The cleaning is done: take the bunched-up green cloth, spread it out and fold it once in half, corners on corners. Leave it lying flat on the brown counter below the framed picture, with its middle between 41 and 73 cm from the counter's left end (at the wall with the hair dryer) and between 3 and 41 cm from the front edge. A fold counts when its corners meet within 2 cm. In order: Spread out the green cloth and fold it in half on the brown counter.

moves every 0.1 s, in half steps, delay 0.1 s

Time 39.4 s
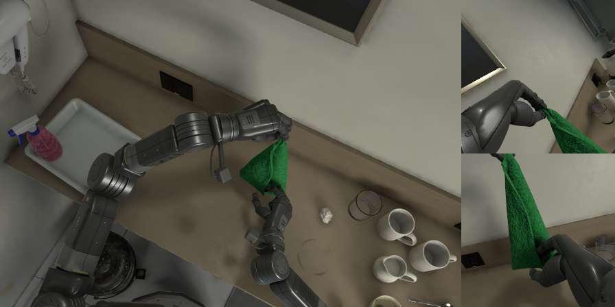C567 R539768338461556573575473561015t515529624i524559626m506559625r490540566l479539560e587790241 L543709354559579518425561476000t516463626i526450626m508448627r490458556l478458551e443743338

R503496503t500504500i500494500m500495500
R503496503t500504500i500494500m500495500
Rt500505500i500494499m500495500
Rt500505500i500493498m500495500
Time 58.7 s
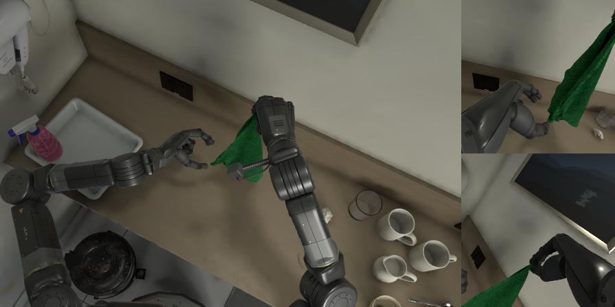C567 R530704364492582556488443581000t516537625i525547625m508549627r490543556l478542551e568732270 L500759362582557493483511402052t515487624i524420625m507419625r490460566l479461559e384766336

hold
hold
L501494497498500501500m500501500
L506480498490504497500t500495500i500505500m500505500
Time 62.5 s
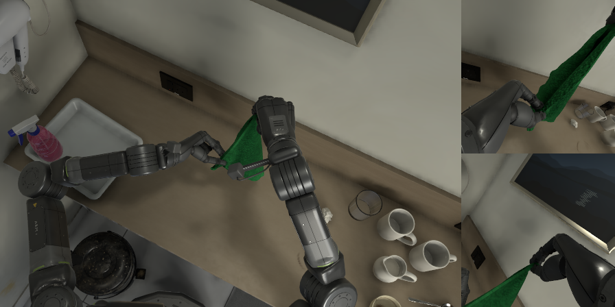C567 R530704364492582556488443581000t516537625i525547625m508549627r490543556l478542551e568732270 L511754357582551474475492404000t516463625i524452625m508451626r490459557l478460552e395764340

R516504490500508500500e508512497 L483486511514496516500r500499499
R523508487500510500500 L475480518519492523500r499498499
R527512486500512500500 L470476524525490527500
R528514483500514500500 L468474524525490529500
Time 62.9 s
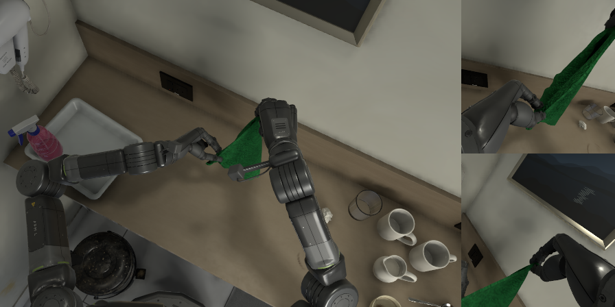C567 R532705363494582557492443582000t516537625i525547625m508549627r490543556l478542551e570733269 L508753360578560481478498402000t516463625i524452625m508451626r490458556l478459551e395760340

R526518484498514501500 L470472524526490531500e506452500
R524522485498514501500 L473468525526490531500
R522524485498514501500 L475466526528490530500
R520526486500514500500 L479466525528490530500
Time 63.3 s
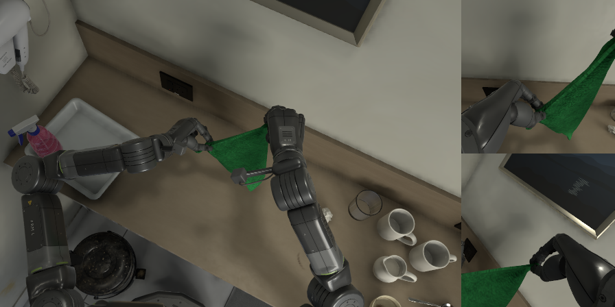C567 R537709361499583556499444583000t516537625i525547625m508549627r490543556l478542551e573735267 L502748366565576498484511402000t516463625i524452625m508451626r489457556l478459551e396751340

R519526487500514500500 L481464524526490531500
R514532486497514499500 L483460523526490531500
R510532488498514501500 L487458522526490531500
R507532489498514501500 L489458521528490530500
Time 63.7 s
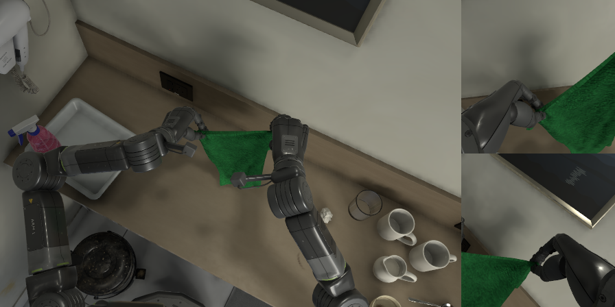C567 R541715359505583556507444583000t516537625i525547625m508549627r490543556l478542551e577738264 L497742372547587516486525404000t516463625i524452625m508451626r489457556l478459551e400743340

R505534490498514501500 L492458520528490530500
R503536490497514499500 L494456519528490530500e531452491
R501536491499512498500 L498456518526492531500
R497532492500512500500 L499460515525492527500
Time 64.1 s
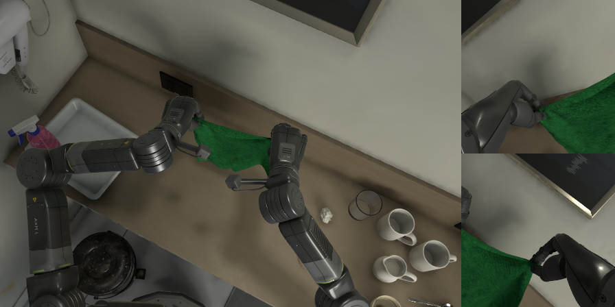C567 R543722357510584554515445582000t516537625i525547625m508549627r490543556l478542551e578741263 L494735377527590535486540409000t516463625i523452625m508451626r489457556l478459551e406735339

R496526495498510501500 L500468511518494521500
R497518497 L500478506514494514500
R497508497500504500500 L501486502
R499502496500502500500 L500496500503498503500
